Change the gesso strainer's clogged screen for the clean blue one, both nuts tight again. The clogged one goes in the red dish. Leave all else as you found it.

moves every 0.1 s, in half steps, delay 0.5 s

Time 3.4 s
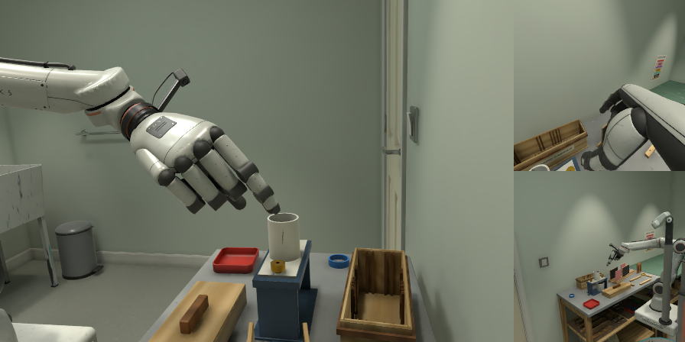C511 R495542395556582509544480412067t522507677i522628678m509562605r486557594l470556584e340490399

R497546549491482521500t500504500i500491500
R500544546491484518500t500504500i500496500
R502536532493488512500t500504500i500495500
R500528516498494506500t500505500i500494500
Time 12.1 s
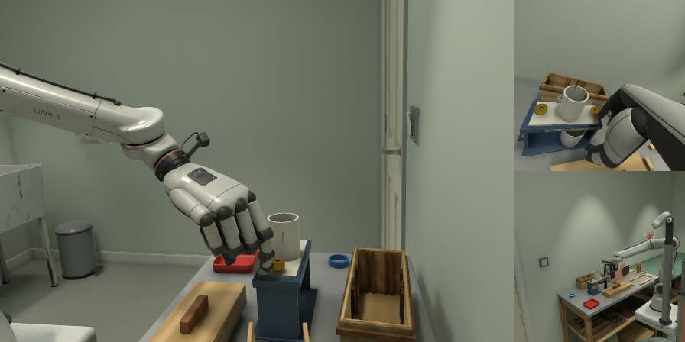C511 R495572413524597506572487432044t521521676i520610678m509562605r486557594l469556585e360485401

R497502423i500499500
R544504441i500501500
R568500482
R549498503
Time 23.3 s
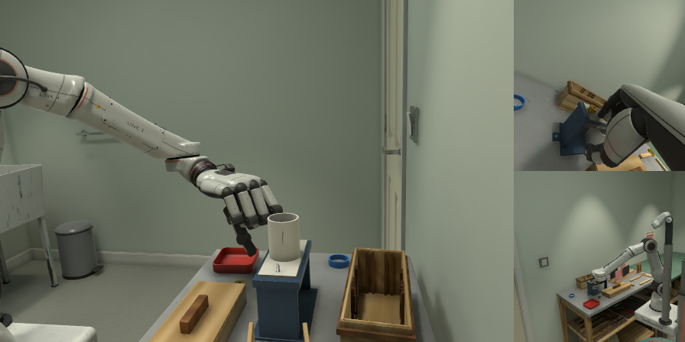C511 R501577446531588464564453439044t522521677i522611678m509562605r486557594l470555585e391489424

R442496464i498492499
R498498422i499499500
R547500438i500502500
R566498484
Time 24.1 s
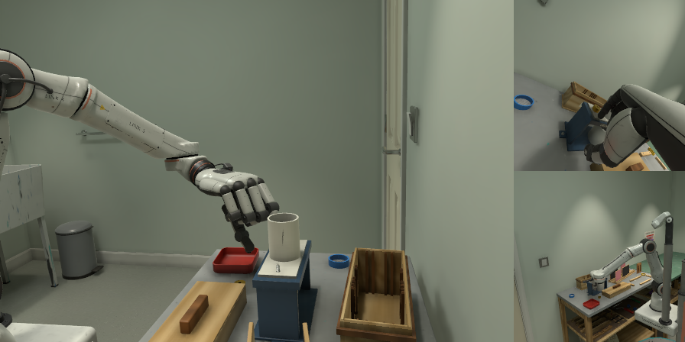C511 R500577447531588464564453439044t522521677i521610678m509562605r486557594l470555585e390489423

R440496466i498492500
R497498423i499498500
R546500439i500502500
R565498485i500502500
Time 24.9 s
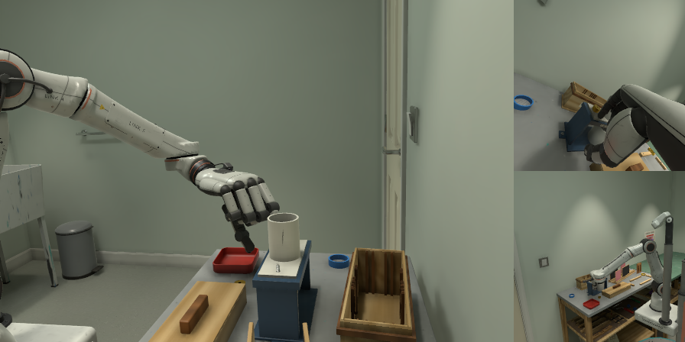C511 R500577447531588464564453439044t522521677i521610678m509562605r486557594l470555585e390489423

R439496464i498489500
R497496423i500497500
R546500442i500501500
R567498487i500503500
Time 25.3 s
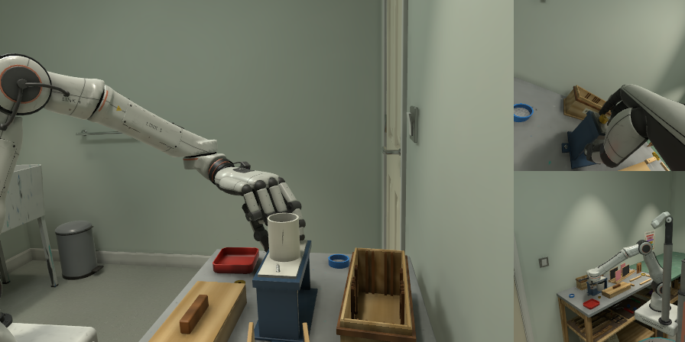C511 R508577455530588464564453439048t522521677i522620678m509562605r486557594l470555585e395492429

R544498538
R507498569
R452498561i501495500
R417496531i500489500
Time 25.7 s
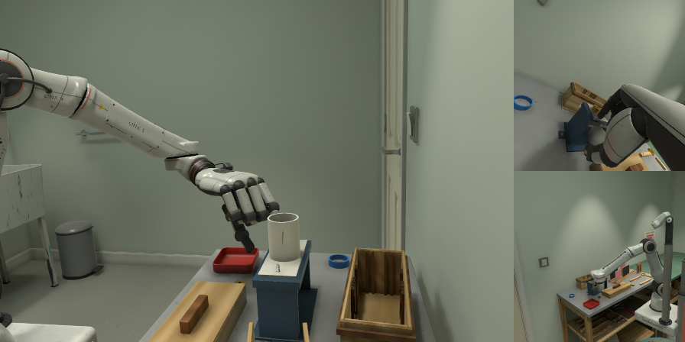C511 R500577447531588464564453439043t522521677i522610678m509562605r486557594l470555585e390489423

R439496467i498489499
R491496424i499497499
R511500437i500501500
Ri500503500
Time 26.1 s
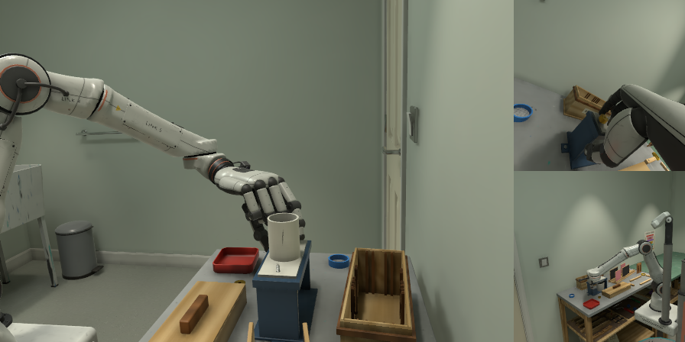C511 R508577455530588464564453439048t522521677i522620678m509562605r486557594l470555585e395491429

R497498500
hold
hold
hold
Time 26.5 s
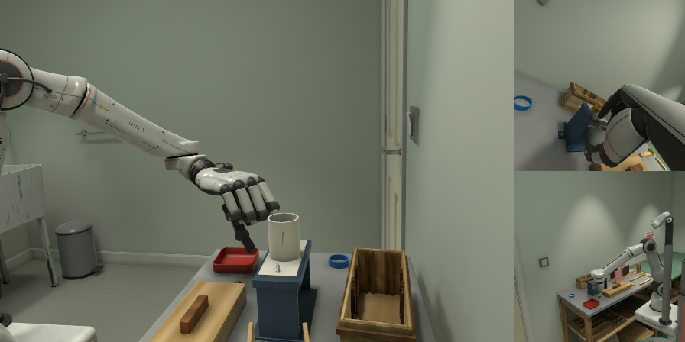C511 R499576447531588464564453439043t522521677i521610678m509562605r486557594l470555585e388488422

R534500502
R564500510500502500500
R547500537
R506498566
R451496558i501493500
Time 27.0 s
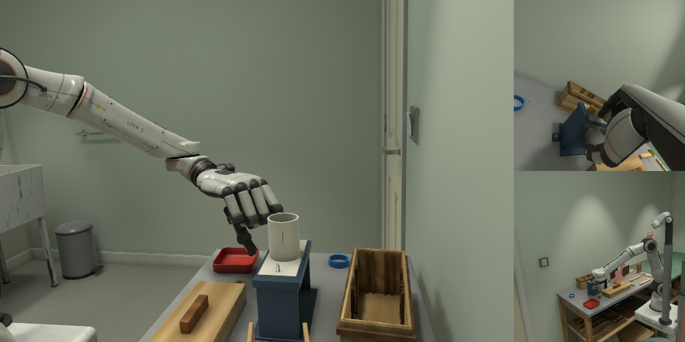C511 R499576446531588464564453439044t522521677i522612678m509562605r486557594l470555585e389488422

R416496525i500488500
R442496464i498490500
R498498422i500498500
R546500439i500502500
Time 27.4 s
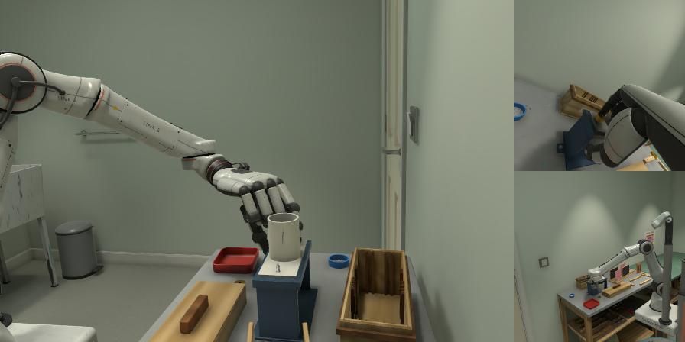C511 R508577451529588464564454438049t522521677i521621678m509562605r486557594l470555585e396492429

R566498484
R545498536
R509498569i501499500
R452498561i501494500
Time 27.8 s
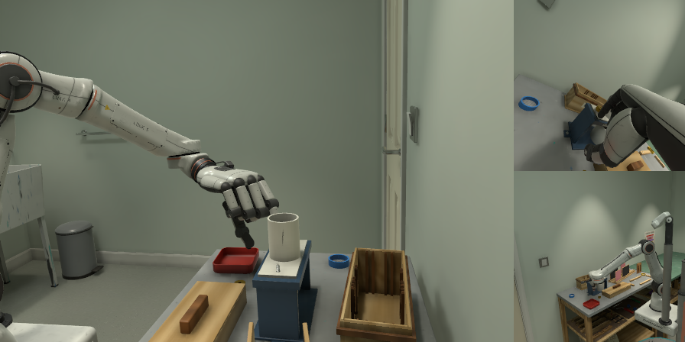C511 R498576452531588464564452439043t522521677i522609678m509562605r486557594l470555585e389489424

R416496528i500489500
R439496464i498489500
R495498422i499497500
R546500439i500501500
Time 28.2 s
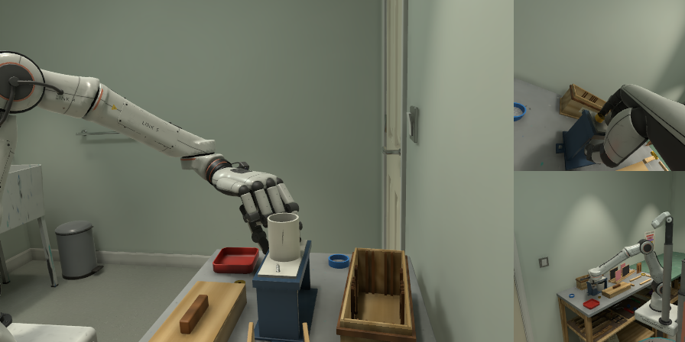C511 R509576451530588464564454438049t522521677i521620678m509562605r486557594l470555585e396492429

R567498487i500503500
R546498539
R508498567
R452496561i501494500
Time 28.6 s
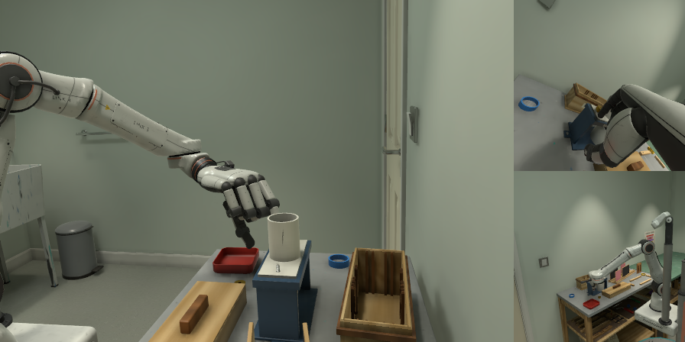C511 R498576452531588464564452439043t522521677i522609678m509562605r486557594l470555585e389489424

R416496528i500489499
R440498466i498489499
R497498423i499497500
R546500439i500501500
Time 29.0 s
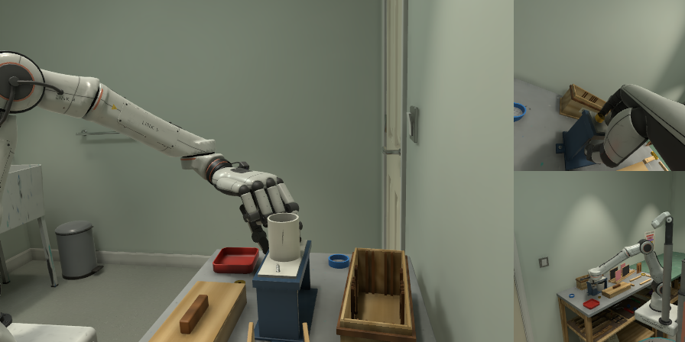C511 R509576451530588464564454438049t522521677i521620678m509562605r486557594l470555585e396492429

R565498482i500503500
R548498504i500502500
R516498505
hold
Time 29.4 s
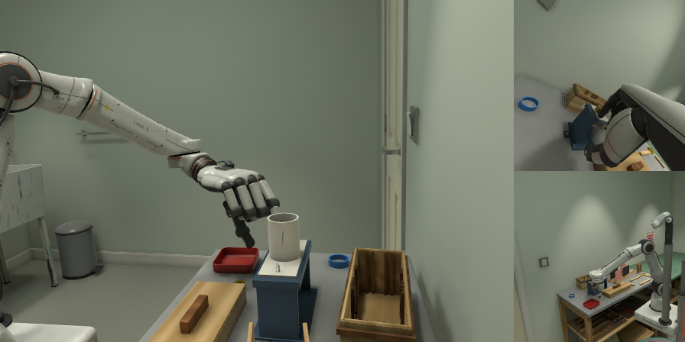C511 R498576452531588464564452439043t522521677i522609678m509562605r486557594l470555585e389489424

hold
hold
hold
R497498533
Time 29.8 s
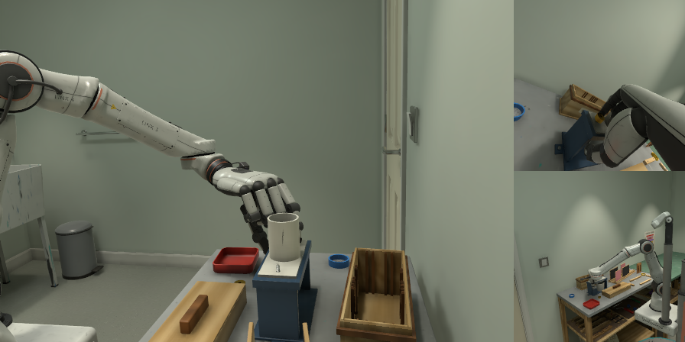C511 R509576447530588464564454439045t522521677i522612678m509562605r486557594l470555585e394490426

R486498563
R450500560
R417500524i499491500
R445498464
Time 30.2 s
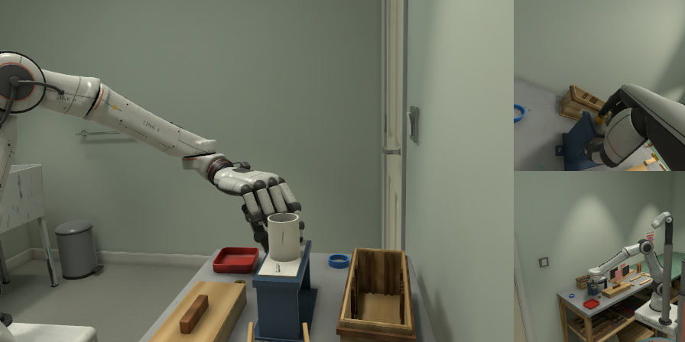C511 R509576447530588464564453439045t522521677i521612678m509562605r486557594l470555585e394490426

R500496423i500499500
R547500440i500501500
R567498487
R550500537i500501500
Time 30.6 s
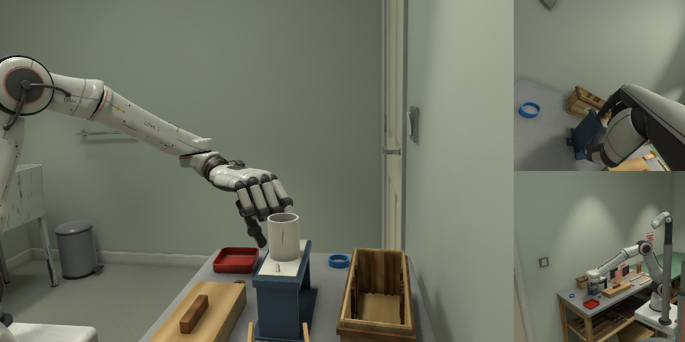C511 R500576457531588463564453439044t522521677i522612678m509562605r486557594l470555585e392491428

R519496566
R500486551499498502500
R499474514499498504500t499503500i500501500
R510460487500496513500t500508499i501494499
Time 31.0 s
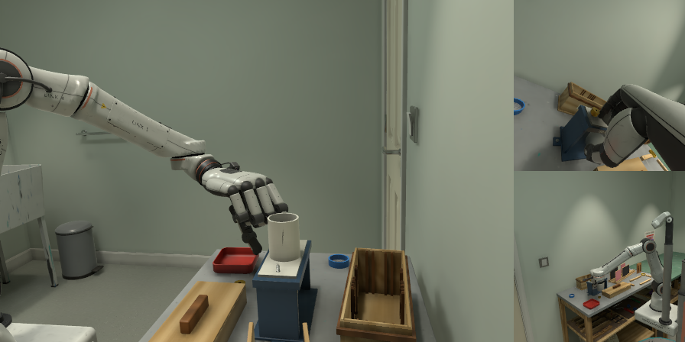C511 R506576447530588464564453439045t522521677i520614678m509562605r486557594l470555585e393490425

R516452480500492523500t501522497i502479497m500500496r500500496l500501497
R516456477500490528500t500503500i500495500m499500500r500499500l500501500
R511468476500490533500t499500501i499498501r500500501l500500501
R509480476500492533500t500501500i500497500m500500501r500500501l501500501
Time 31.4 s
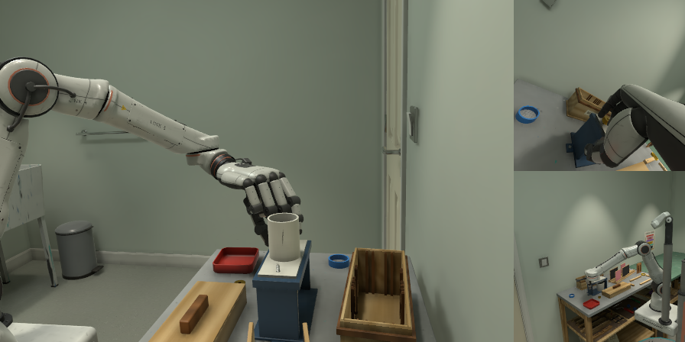C511 R509574456528589463565454439045t522522677i521613678m509562605r486557594l470555585e397492430

R507488478500492533500t501518497i501481497m500500496r500501497l501500497
R507498478498490532500t500502500i499498500m500500501r500500501l501500500
R509504476498492532500t500506499i500494499m500500501r500500499l500499500
R511510473498492529500t502520494i503480494m500500498r500501497l500500498
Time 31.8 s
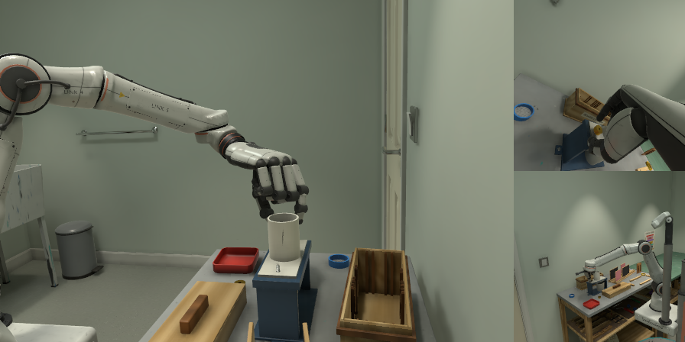C511 R512565451511593464577469444030t522531676i522604678m508562605r486557593l470556584e397491426

R513516477499494524500t500498501i500500501m500500501r500500501l500500501
R507522485500496516500t501512497i501488497m500500499r500500499l500501499
R503522492t498485504i497514504m500500503r500500503l500500503
R498512496
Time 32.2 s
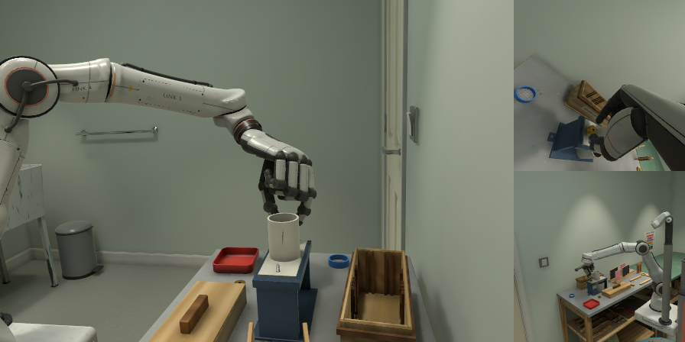C511 R512565446490593464585490449018t522539675i522595677m509562604r486557593l470555584e403493426

R498510496t501486504i498513503
Rt501492502i499504501
Rt501498501
Rt500502500
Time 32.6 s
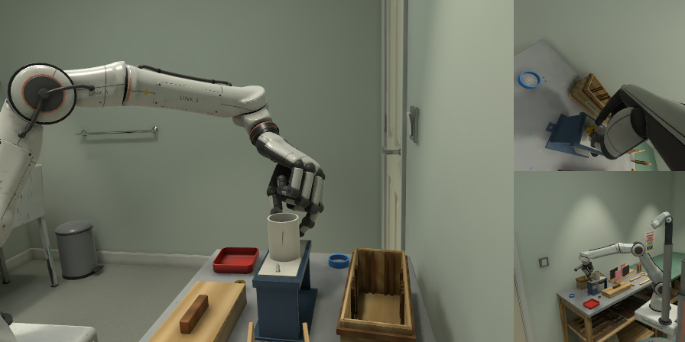C511 R514569443479591463588501452003t521548674i523584675m509561603r486557592l470556583e408496427

Rt500503499
hold
hold
hold
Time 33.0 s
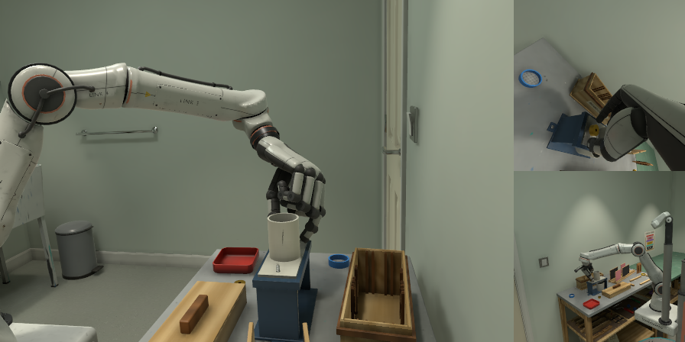C511 R514570443479591463588500452023t521534677i521596678m509562605r486557594l470556585e407496426

hold
hold
R497496498
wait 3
R494502501
R493506499t500502500i500496499
R493504499t500507500i501490500
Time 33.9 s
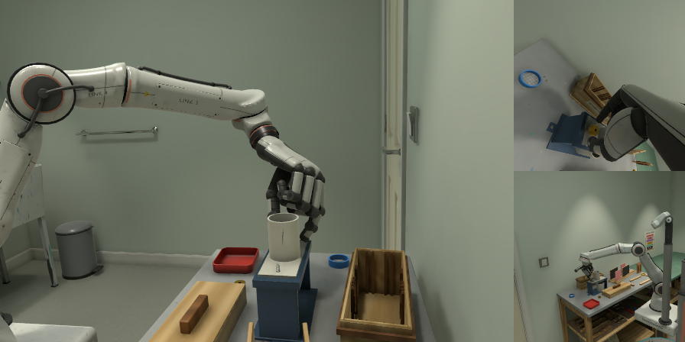C511 R514570443480591463588500452020t521537676i521596678m509562605r486557594l470556585e407496426

Rt500511500i501489500
Rt500501500i500499500
Rt500505499i500496498m500500499r500500499l501500498
Rt501508498i501491497m500500496r500500496l501500496
Rt501513497i502487497
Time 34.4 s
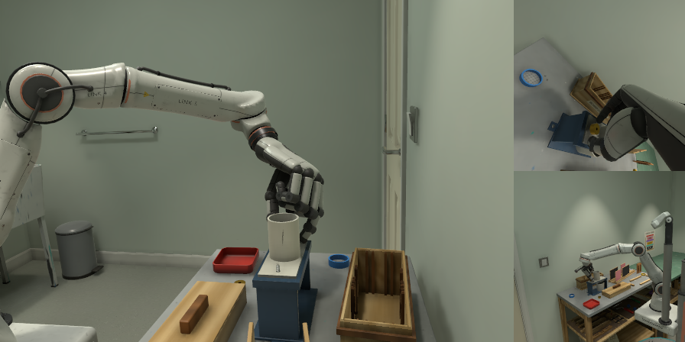C511 R513571443480591463588500452016t521539676i522592678m509561605r486557594l470556585e407495426

Ri502489497m500500495r500500496l501501496
Rt501512497m500500495r500500496l501501496
R497496498r500500496
R497490498m500500496r499501496l500501497
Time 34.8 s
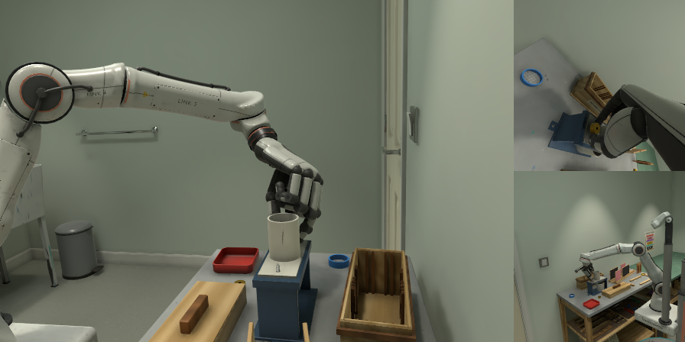C511 R513571443480591463588500452008t521545676i522586677m509562604r486557592l470556583e407495426

R498482499m500500496r499501496l500501497
R499476504
R499478517m500500496r500501496l500501497
R497494546
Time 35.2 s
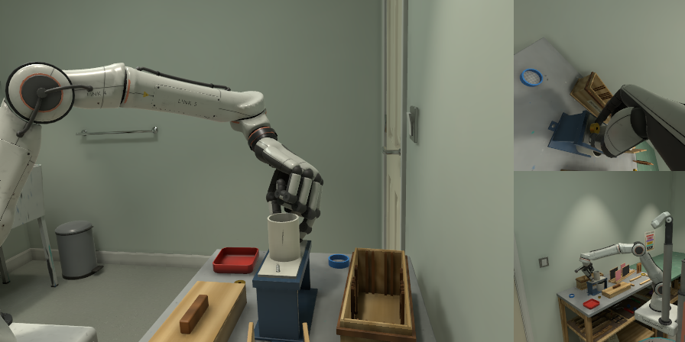C511 R513571443480591463588500452007t521545676i523585678m509562598r486557587l470557578e407495426

R492518575m500501496r500502498l500501498
R485546583
R480570574m500502498r499502499l500501499
R481588556500500500500
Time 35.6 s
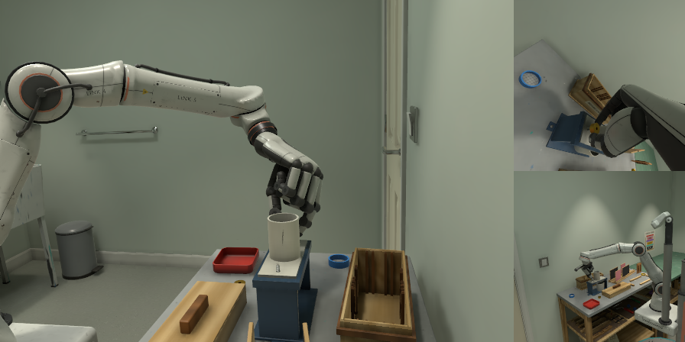C511 R513567445480591463588500452007t521545676i523585678m509562593r486558582l469558575e407496427

R486598540
R493594522
R494584511
R496560502
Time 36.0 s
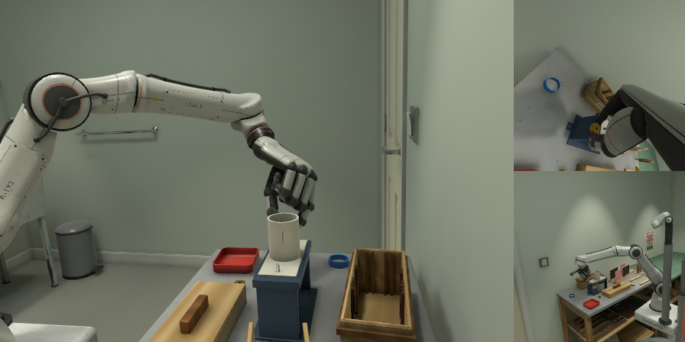C511 R511576461480591463588500452008t521545676i523585678m509563589r486560580l469559573e411501435

R498536499t501509498i501492498
R498514499t500503499i500497499
Rt500499500i500501500
Rt501499500i500502500
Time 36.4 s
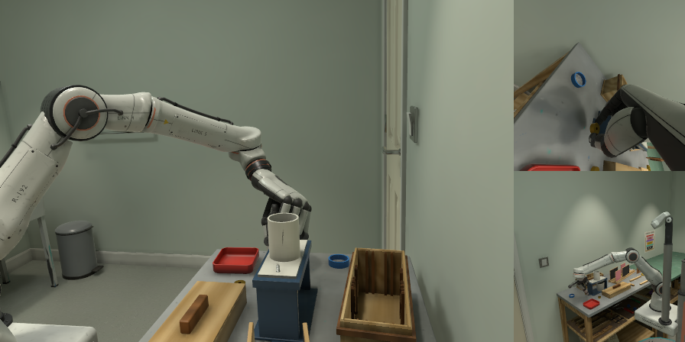C511 R509596468479590462588500452008t521545676i523585678m509564589r485560580l469560572e415506441

Rt501498500i500502500
Rt501497500i500503500
Rt501495500i500506500m500499502r500499502l500499502
Rt501494501i499508501m500501505r500498506l500500504
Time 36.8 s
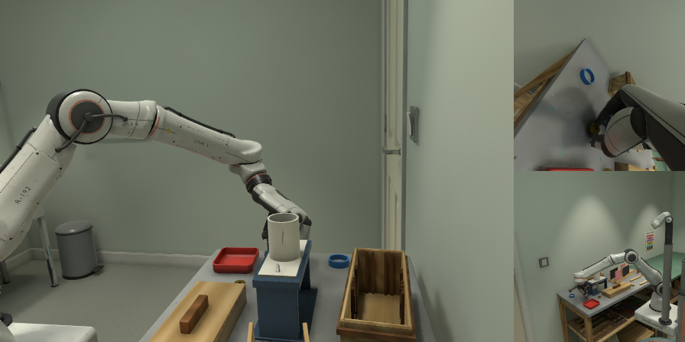C511 R509601468480590462588499452009t521544676i522586678m509564589r485560580l469560572e415507442

Rt502494500i499509501m500499507r500499505l501498505
R498498496t502495501i499508502m499498511r500498509l502497508
R498484496t502495501i499506501
R497462495t502492501i499509501m499501505r500499507l501499505
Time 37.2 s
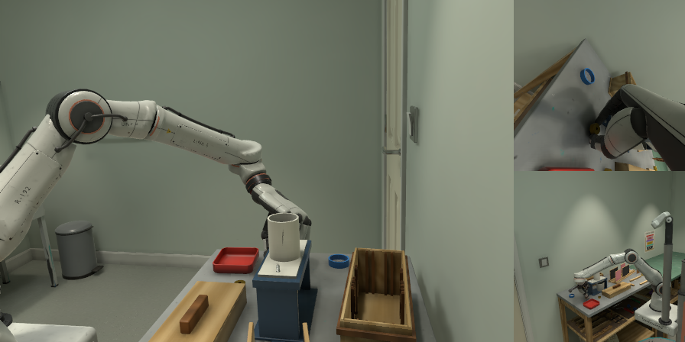C511 R509601468480591463588500452012t520542676i523588677m509564590r485560580l468560573e415507442

R495434491502502497500t500490500i500508500m500500503r500500503
R494414482506506492500t499488499i500511499m500500503r500500502l500499502
R488402470510512485500t499487499i500512499
R485398460512516479500m500500502
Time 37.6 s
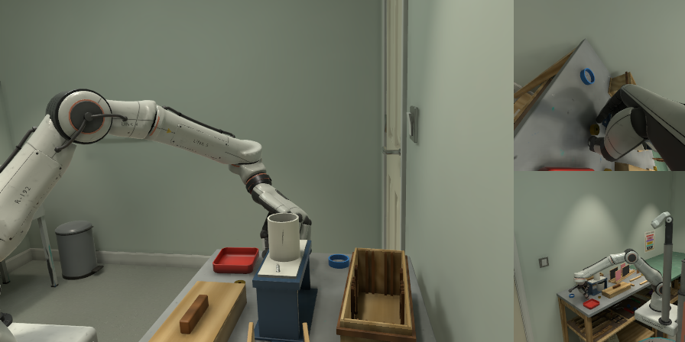C511 R509600468480590463588500452022t522536677i522598679m509562601r486557590l470556581e415506442

R481402457514520476500t500495500
R481414457517520475500
R482428458517522472500
R483438461517522472500
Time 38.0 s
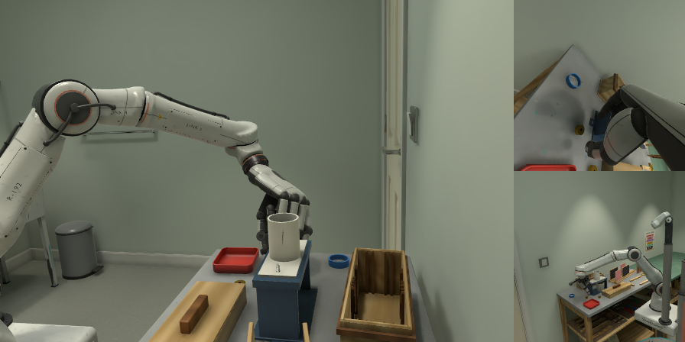C511 R508584465484593467585496448042t521523676i521610678m509562604r486557593l469555584e409500436

R483448466515522474500
R483454466515522474500
R485462468515520474500
R484468469515520474500
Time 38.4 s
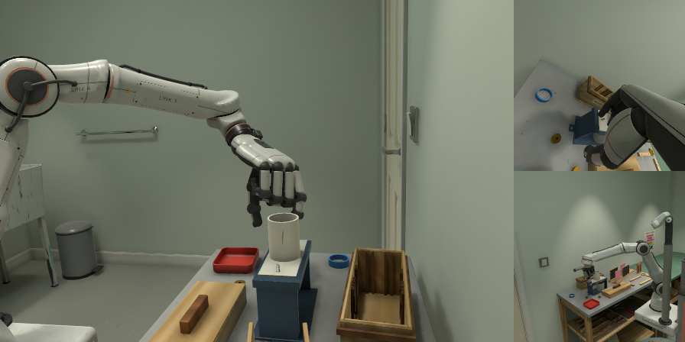C511 R505565456500598481575487435049t521518676i521615678m509562606r486557594l469555584e396491424

R482474471517522475500
R484480472517520475500
R485482470515522474500
R486486469515522474500
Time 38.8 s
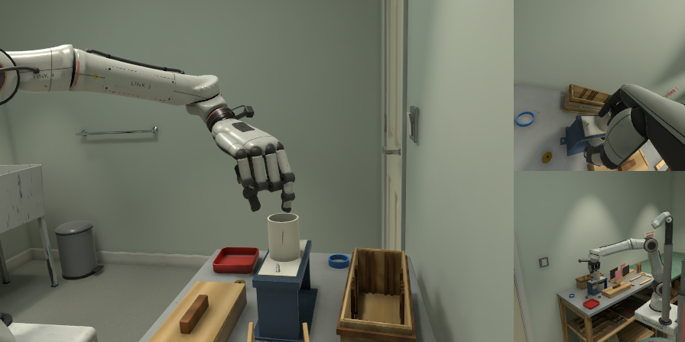C511 R503556450518598492560482422049t522518676i521615678m509562606r486557594l469555584e386486416

R486492469515522474500
R486498466517522472500
R486502466517520472500
R487504464517520475500
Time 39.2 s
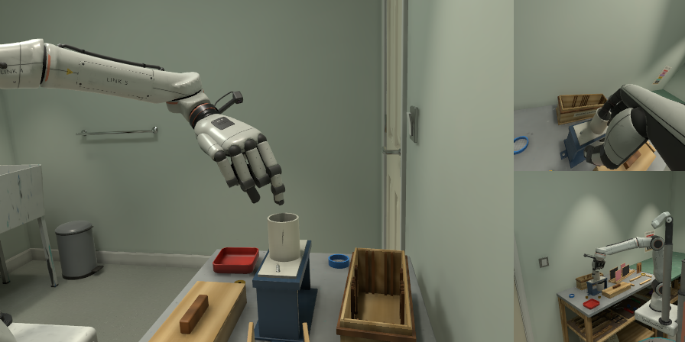C511 R501551444537593500543483412049t522518676i521615678m509562606r486557594l469555584e377485410

R490508461517522475500
R491514457517522475500
R492520458514520476500
R497522462513518477500
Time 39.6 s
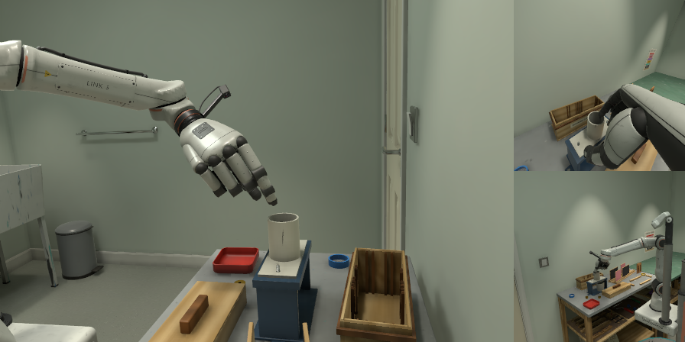C511 R499550438556583504526487404049t522518676i521615678m509562606r486557594l469555584e370484405

R503522474510512485500
R507516485505506494500
R503508492501504498500
hold
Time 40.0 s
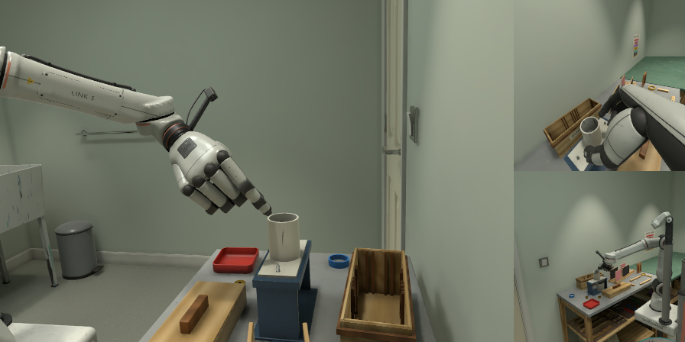C511 R498552429571570504509496400049t522518676i521615678m509562606r486557594l469555584e366484401

R500498500
hold
hold
hold
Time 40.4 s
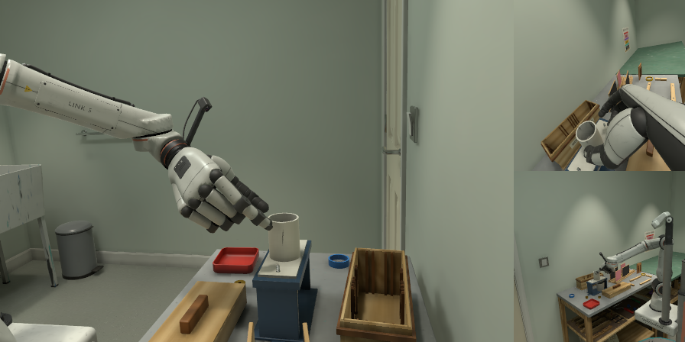C511 R499555425577564502503500400049t521518676i521615678m509562606r486557594l469555584e366484402

R506506499
R516516500
R524524501
R529528502t500505500i500497500
R527524501t500506500i500495500
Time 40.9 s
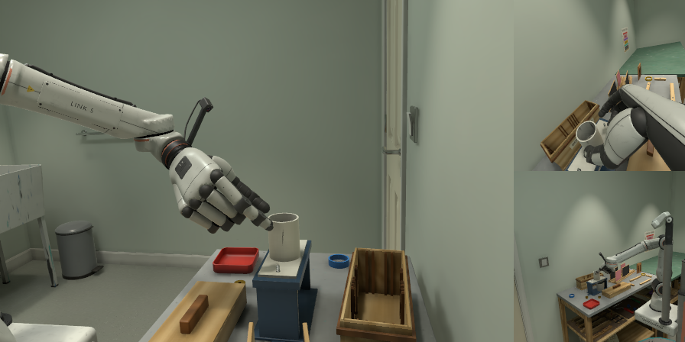C511 R500555426576564502502500400049t521518676i521615678m509562606r486557594l469555584e367484402

R520518501i500495500
R510508500t500503500i500498500
R503504500t500507500i500494500m500500497r500500497l501501498
R501500498t500503500i500496500m500499500r500500501l501500500
